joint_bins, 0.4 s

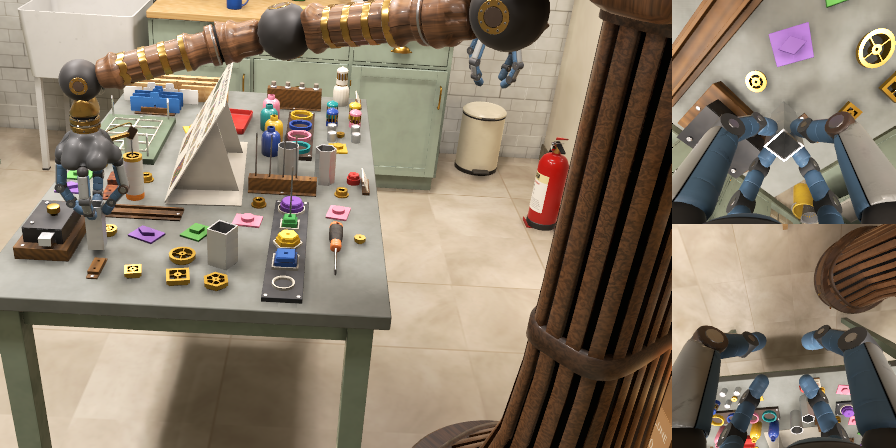R joints 69 79 -88 129 83 -98 -30, 525 -299 308, 0 0 -100, 0 100 0, 69, tips 0 -45 179, 44 0 179, 0 44 179, -44 0 179. L joints 15 77 99 45 -86 -74 -6, 722 721 111, 0 0 -100, -57 -82 0, 30, tips 0 25 178, 25 0 178, 0 -25 178, -25 1 178. Torso joints 523. Base. Camera -680 1238 872, 67 -57 -48, -62 -78 6

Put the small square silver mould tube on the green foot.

128 128 128 128 128 128 128 90 128 128 128 128 128 128 128 128 128 128 128 128 88 147 131 199 126 116 97 19 128 125 127 125 129 127 129 131 127 131 128 127 128 128 128 128
